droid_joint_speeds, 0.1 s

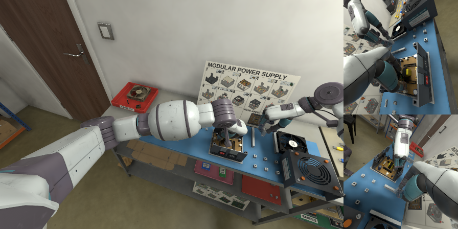R joints 56 55 -45 93 98 -76 -62, 644 -304 954, 0 1 -100, 8 100 1, 0, tips 22 45 153, 24 75 155, 9 56 79. L joints 62 21 -70 108 35 -73 8, 590 -139 908, 18 17 -97, -45 89 7, 26, tips 21 -26 154, 22 -91 155, 9 -54 93. Torso joints 541. Base. Head 14 48. Camera 140 19 1517, 64 16 -75, 25 -97 0

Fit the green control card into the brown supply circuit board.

[0.00, 0.00, 0.00, 0.00, 0.00, 0.00, 0.00, 1.00, 0.000, 0.000, 0.000, 0.000, 0.000, 0.000, 0.000, 0.000, 0.000, 0.00, 0.00, 0.00, 0.00, 0.00, 0.00, 0.00, 0.78, 0.000, 0.000, 0.000, 0.000, 0.000, 0.000, 0.000, 0.000, 0.000, 0.000, 0.000, 0.000, 0.00, 0.00, 0.00]
